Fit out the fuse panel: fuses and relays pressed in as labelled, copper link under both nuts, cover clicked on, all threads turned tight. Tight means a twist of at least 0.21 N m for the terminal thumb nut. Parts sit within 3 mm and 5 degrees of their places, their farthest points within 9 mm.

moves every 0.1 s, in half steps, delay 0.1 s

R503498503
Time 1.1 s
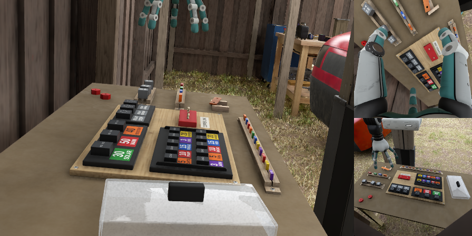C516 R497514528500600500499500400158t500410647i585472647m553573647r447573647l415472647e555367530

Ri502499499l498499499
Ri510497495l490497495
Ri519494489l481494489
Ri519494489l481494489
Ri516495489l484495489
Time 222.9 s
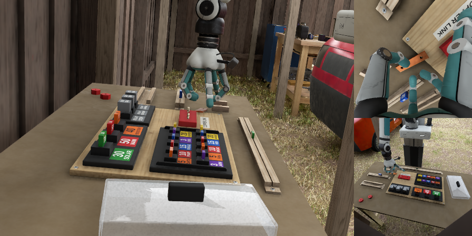C516 R521565532499600494402500522032t500476632i612464631m514519632r486519632l391465633e566412523

hold
hold
Ri502499498
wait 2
R501510501503502500500i500500499
R501520501503504500500
R500524500
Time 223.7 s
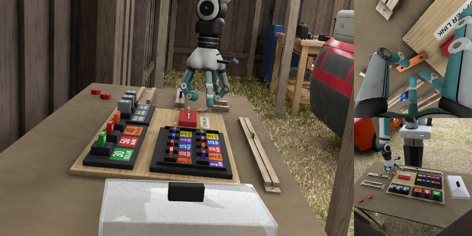C516 R521567533499600496403500523032t500476632i612464630m514519632r486519632l391465633e564413523

R500522500501502499500
R501522501i502499498
R503520500i502499498
R503512500
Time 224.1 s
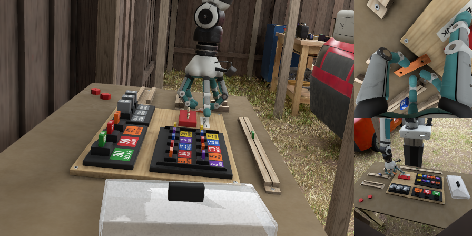C516 R521572533500600496403501524032t500476632i608465633m514519632r486519632l391465633e561417523

Ri504499496
Rl494498495
Ri504499496l494498494
Ri505499495l496498496
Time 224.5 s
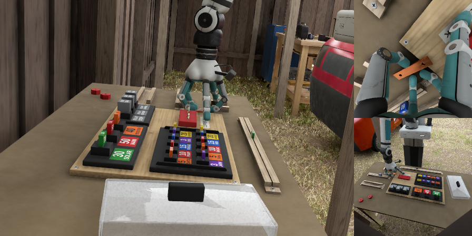C516 R521573532500600496403501524032t500476632i609465633m514519632r486519632l389464631e561417523

Ri505498495l498499497
Rt500503500i504499496m498498500r502498500l499500499
Rt500505500m497496500r503496500
hold
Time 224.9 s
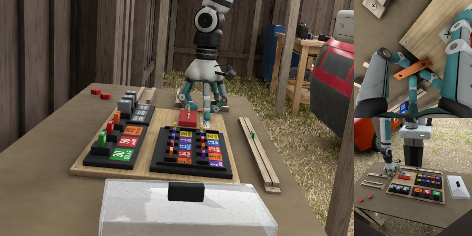C516 R521573532500600496403501524028t500478632i610464632m513518632r487518632l389463630e561417523

Rt500504500i503499497m497496500r503496500
Rt500504500m497496500r503496500
Rt500499500m501500500r499500500
Rt500501498i502499498m500499498r500499498l500500501
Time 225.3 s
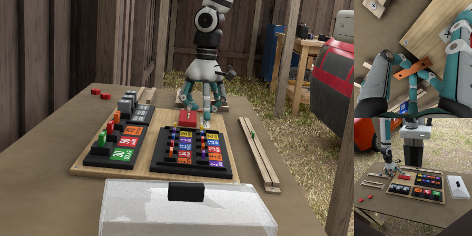C516 R521573532500600496403501524022t500481633i610464632m510515633r489516633l389464630e561417523

Rt500503497i499500501m499498497r501498497l505502504
Ri496501503m499498498r501498498l506502505
Rt500502499i495501504m500499500r501498499l506502505
hold
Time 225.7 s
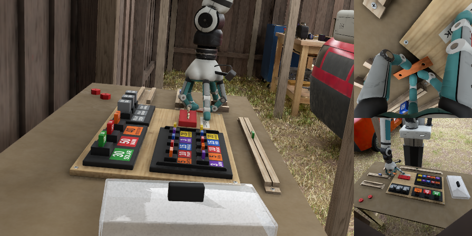C516 R521573533500600496403501524021t500481632i608465634m510515631r489516632l393465635e561417523

Ri495502504
Rt500502499i494502504m499498499l502501502
Rt500504498m498496498r502496498l503501502
Rt500507496i494502505m497495497r503494496l504501503
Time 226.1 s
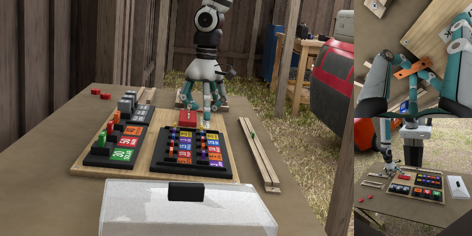C516 R521573532500600496403501524021t500481632i607465634m510515632r489515632l394465635e561417523

R501500501500500503500i494502505l505502504
Rt500508495m497495496r503493495l506502505
R501498501r503493496
R501498501i494502505m497495497
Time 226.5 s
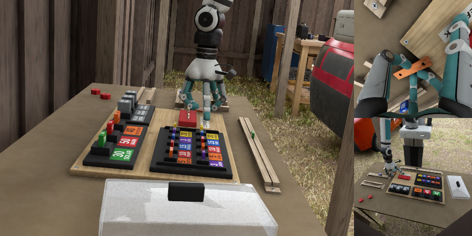C516 R521572533500600496403500524020t500481633i606466636m509514631r490515631l395466636e561417523

R503494500i494502505
R503490500
R501486501
R501484501t500506496m499497499r500495498l502501501
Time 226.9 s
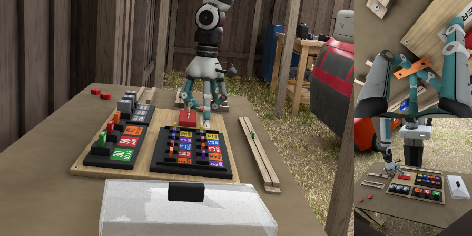C516 R521571533499600497403500524019t500481633i601467640m509514632r491515632l400467640e562415523

R500484500m500497499
R501486499
R503490500t500507495
R501494501
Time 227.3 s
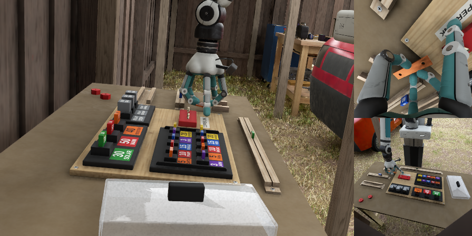C516 R521568532499600497403500524020t500481633i600468640m510514632r491515632l405469643e564414522

Rm499497498r499494498
Rt500508494m499496497r500493497
Rm499495497
R503488500t500509493r500493496
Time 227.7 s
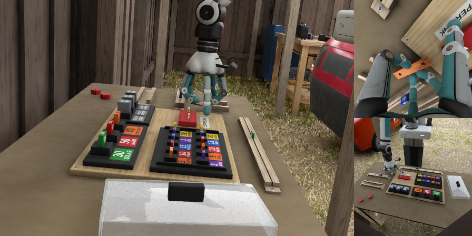C516 R521568533499600497403500524019t500481633i600468640m509514632r490515632l406469643e564413522

R503470500
R500458494r500492496
R497458483
R491468469
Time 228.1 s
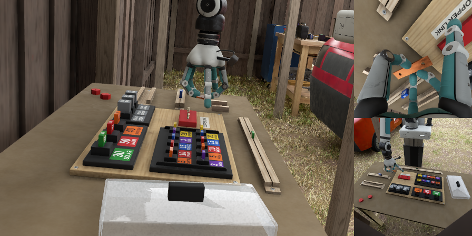C516 R520561531499600497403500524019t500481633i600468640m509514632r490515632l406469644e568409520

R485484455501496499500
R484496445506492497500
R482498444508488497500
R484498445510486498500
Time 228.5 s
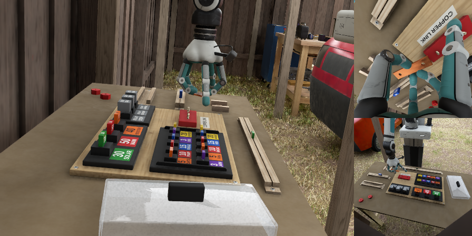C516 R517559520501600500402501519019t500481633i600468640m509514632r490515632l406469644e567408513

R484498445510486498500
R485498444508486497500
R484498445508486497500t500510492r499492496
R485500446507488499500
